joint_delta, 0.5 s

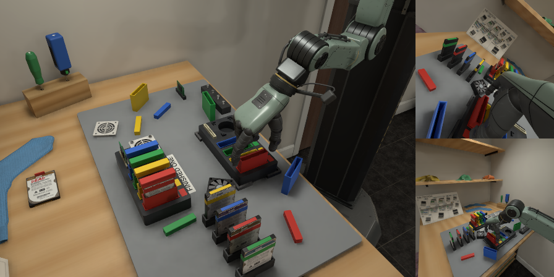R joints 4 -1 111 -12 -75 18, 565 -56 91, 0 -1 -100, 92 -39 0, 61, tips 20 3 149, 20 112 150, 8 54 79, -13 51 70. Torso joints 781. Base. Camera 1100 237 649, -59 -48 -65, -64 77 0

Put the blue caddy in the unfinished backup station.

R474470576631473303506t500495500i500503500m500499510r500498509
